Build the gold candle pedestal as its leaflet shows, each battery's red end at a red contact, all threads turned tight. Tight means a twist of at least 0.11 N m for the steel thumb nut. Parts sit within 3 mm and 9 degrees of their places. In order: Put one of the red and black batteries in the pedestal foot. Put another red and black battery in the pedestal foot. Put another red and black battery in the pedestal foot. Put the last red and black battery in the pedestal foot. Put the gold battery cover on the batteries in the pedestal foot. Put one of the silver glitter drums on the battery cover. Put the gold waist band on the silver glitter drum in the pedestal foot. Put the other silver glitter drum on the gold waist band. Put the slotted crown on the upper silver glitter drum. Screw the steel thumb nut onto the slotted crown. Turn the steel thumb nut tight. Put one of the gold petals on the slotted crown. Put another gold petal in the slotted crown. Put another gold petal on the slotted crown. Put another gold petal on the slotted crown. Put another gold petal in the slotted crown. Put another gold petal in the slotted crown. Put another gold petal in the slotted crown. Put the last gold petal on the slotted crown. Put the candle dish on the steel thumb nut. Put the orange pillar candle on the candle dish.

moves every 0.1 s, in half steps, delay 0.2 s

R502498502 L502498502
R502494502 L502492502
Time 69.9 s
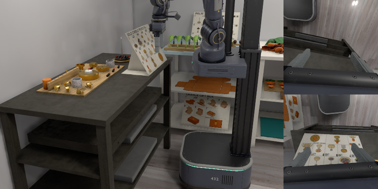C521 R537568762500600500478500402110e605494798 L520583620500600500479500402110e587495648

R504480501e500482500 L502478502e500482500
R504462499e502464500 L502462502e500464500
R502450500e500454500 L504452501e500454500
R502454502e500456500 L504454501e500456500
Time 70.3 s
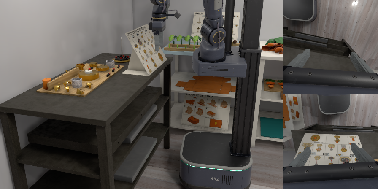C521 R537565763500600500478500402110e605493798 L519579620500600500479500402110e587494648

R502460502e500456500 L502458500e498456500
R502476502e498468500 L502474500e496468499
hold
R504498501
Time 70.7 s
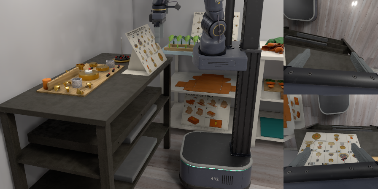C521 R537556762500600500478500402110e605483798 L520571620500600500479500402110e587485648

hold
L502496502
hold
B501500502
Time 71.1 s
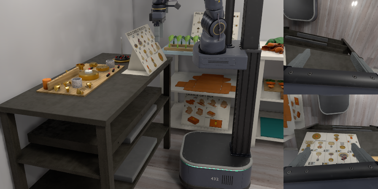C521 R537556762500600500478500402110e605482798 L520570620500600500479500402110e587483648

B503500510
B506501520
B509501532
B512502541
B515502551
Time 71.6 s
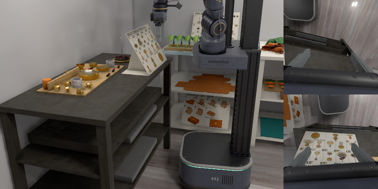C521 R534556759500600500482500402110e599482797 L522570617500600500482500402110e589483647

B518503560
B520503568
B522504573
B523504577
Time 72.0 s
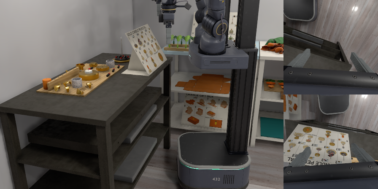C521 R524556748500600500495500400110e585482794 L532570605500600500496500400110e593483644

B525504583
B525504583
B525505584
B523505580
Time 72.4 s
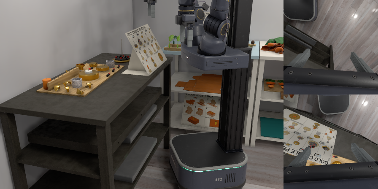C521 R510556722500600500521500402110e554482781 L553570586500600500521500402110e604483638

B523504578
B522504575
B520503567
B518503560
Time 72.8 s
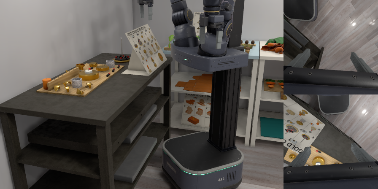C521 R504556696500600500543500410110e534481764 L577570573500600500543500410110e615483636

B516502553
B512502542
B509501532
B506501521
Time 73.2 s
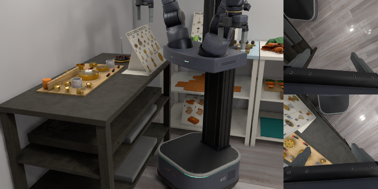C521 R503556677500600500557500418110e522482750 L595570568500600500557500418110e622483636

B503500510
hold
hold
hold
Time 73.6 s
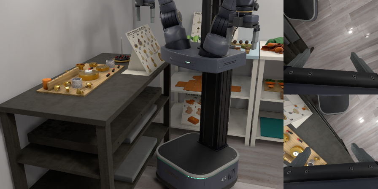C521 R503556671500600500561500421110e519481746 L602570567500600500561500421110e623483637

hold
hold
E487502
E461507
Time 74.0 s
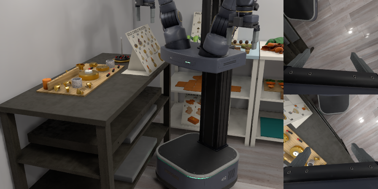C521 R503556671500600500561500421110e519482746 L602570567500600500561500421110e623483637

E427514
E394521
E370526
E359528
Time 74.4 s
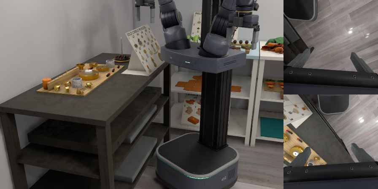C521 R503556671500600500561500421110e519482746 L601570567500600500561500421110e623483636

E363527
E383522
E415516
hold
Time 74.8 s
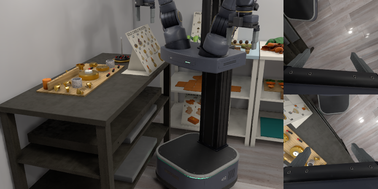C521 R503556671500600500561500421110e519482746 L601570567500600500561500421110e623483636

hold
hold
hold
hold
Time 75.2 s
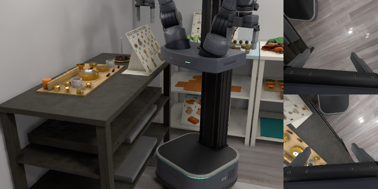C521 R503556671500600500561500421110e519482746 L601570567500600500561500421110e623483636

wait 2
R491500513500504500500 L494494514500502500500
R478504525500508500500 L485490527500506500500
R461508545500514500500 L477486540500510500500
R446512562500518500460 L472486544500510500500
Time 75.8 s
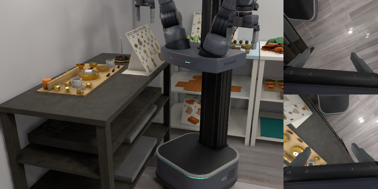C521 R503556671500600500561500420110e519482746 L601570567500600500561500421110e623483637

R429516578498524501460 L474486539500510500500
R419518585498528501460 L480488531500508500500
R415520592500530500500 L489494520
R413520593502530501460
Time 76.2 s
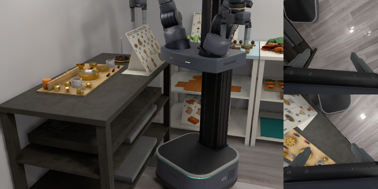C521 R490559685500600500548499412110e521482756 L595567576500600500555500416110e626482643

R415518592501530502460 L501498502
R413520593501530502460
R415520592500530500460
R415520591500530500500
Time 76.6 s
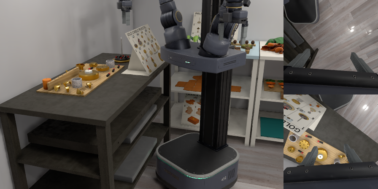C521 R474563702500600500530500405065e522482759 L594567577500600500554500416110e627482643

R424516581501526502500
R437514569501522502500
R454508549501516502500
R470506532501510502500
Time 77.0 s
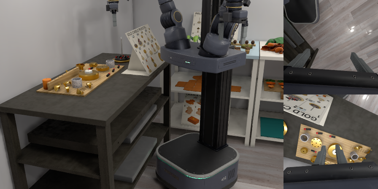C521 R456567720501600500510500400025e520483759 L594567577500600500554500416110e627482643

R488502516
R498500507500502500500
hold
hold
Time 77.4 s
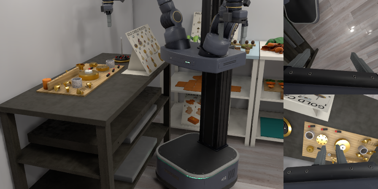C521 R449569727500600500502500400025e517484757 L594567577500600500554500416110e627482643

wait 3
R502496501 L503498503
hold
R502498501
hold
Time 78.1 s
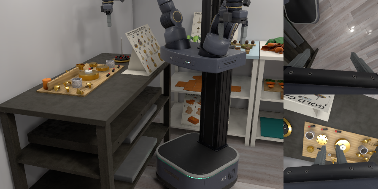C521 R449568727500600500501500400025e517484757 L594567578500600500554500416110e627482644

hold
R503508503502492499500
R504522505502482499500
R502544508504466501500
R503568511508450500500
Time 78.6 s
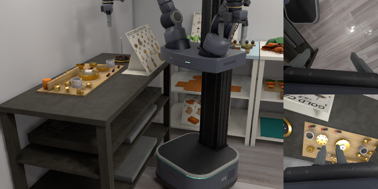C521 R449570728500600501505501400025e516484757 L594567578500600500554500416110e627482644

R502592514510434497500
R503610516511420495500
R503620518512414492500
R503620518512414492500
